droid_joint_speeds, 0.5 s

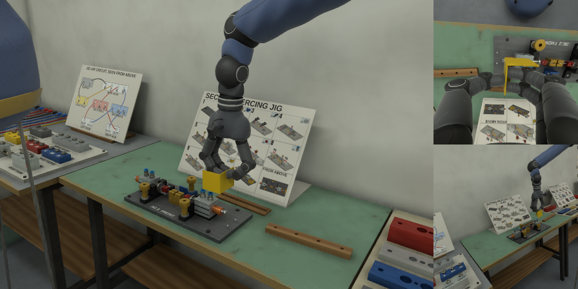R joints 89 70 -118 128 -66 -18 74, 486 -412 138, 0 1 -100, 35 94 1, 0, tips 0 -11 157, 15 9 159, -15 9 159. Torso joints 890. Base. Camera -317 -604 521, 91 25 -34, 27 -96 2

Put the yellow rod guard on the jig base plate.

[-0.18, 0.04, -0.14, -0.14, 0.30, -0.14, -0.25, 1.00, 0.000, 0.000, 0.000, 0.000, 0.000, 0.000, 0.000, 0.000, 0.000, -0.004, 0.000, 0.000, 0.000]
